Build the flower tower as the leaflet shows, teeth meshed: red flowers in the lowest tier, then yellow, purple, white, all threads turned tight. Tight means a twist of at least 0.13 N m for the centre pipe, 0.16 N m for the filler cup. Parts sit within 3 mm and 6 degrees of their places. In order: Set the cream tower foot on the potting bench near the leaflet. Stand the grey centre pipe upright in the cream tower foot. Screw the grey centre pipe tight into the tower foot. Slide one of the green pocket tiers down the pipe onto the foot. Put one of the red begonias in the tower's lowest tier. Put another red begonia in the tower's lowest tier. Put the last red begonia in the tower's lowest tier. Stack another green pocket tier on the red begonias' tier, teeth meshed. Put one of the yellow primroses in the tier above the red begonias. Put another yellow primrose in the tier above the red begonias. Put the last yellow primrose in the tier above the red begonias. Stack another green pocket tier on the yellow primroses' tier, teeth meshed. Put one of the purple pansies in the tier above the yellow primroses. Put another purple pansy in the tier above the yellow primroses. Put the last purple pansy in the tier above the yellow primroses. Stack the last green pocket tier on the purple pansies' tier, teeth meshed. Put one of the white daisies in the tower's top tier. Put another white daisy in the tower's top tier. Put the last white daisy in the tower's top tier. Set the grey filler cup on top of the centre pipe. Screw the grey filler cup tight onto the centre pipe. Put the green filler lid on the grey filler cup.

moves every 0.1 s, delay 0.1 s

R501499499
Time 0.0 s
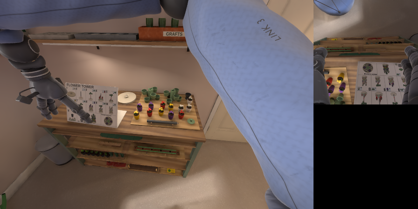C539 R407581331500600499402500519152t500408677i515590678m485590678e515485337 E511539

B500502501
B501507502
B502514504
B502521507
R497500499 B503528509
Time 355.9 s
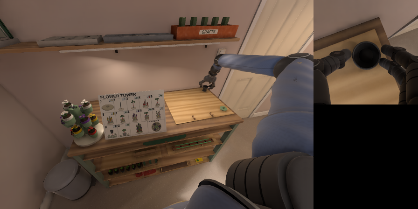C539 R629646503508590543598501479059t500459677i515540678m485540678e643541361 E475539

R499498499
Rt500504500i500496500m500496500
Rt500512500i500488500m500488500
Rt500512500i500488500m500488500
Rt500503499i500497499m500497499
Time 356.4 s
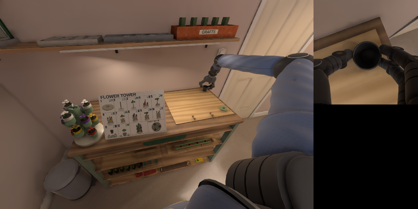C539 R629647503509590543598501479045t500466677i515534678m485533678e643541361 E475539

Rt500506498i500495498m500497499
Rt500511496i500491497m500494498
hold
Rt500512497i500489498m500493498
hold
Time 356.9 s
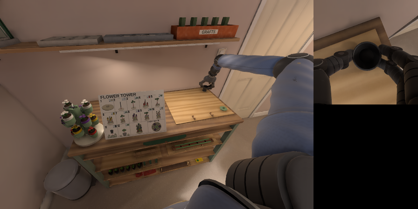C539 R629647503509590543598501479042t500468676i515533678m485531678e643541361 E475539

Rt500511498
hold
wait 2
R500498498
R501497498
R501497498
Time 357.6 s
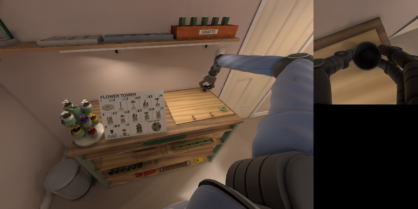C539 R629647503509590543598501479041t500468676i515533678m485530677e643541361 E475539

hold
hold
R498486497504500500500
R496476493508499501500
R486476480505497502500
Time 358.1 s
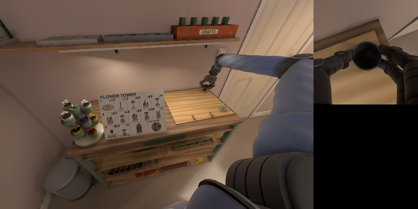C539 R629643502508588547598502479041t500468676i515533678m485530677e645541358 E475539

R474481469501495502500
R467484464498493501500
R465485462497492500500
R465486462496492500500
R466486462496493501500
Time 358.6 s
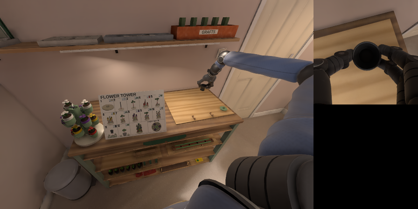C539 R613634485502587549599503491041t500468676i515533678m485530677e657543346 E475539

R466486461496493501500
R466485462495493500500
R465485461495492500500e503495495
R464486462496492501500
R466485462496493501500
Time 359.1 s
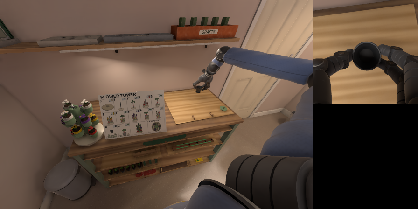C539 R593625462494590543600504505041t500468676i515533678m485530677e663543339 E475539

R466485461495493500500
R465486462495492500500
R464486462495492501500
R465485462495493501500
R466485461495493500500e498494503
